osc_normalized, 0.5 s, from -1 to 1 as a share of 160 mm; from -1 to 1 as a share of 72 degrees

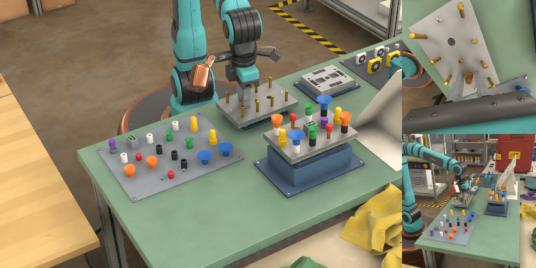R 604 103 55, 0 0 -100, 98 18 0, 26. Camera 2078 -114 1068, -80 5 -60, 11 99 -6

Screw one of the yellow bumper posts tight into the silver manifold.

[0.042, -0.223, 0.289, 0.000, 0.000, 0.263, 0.53]
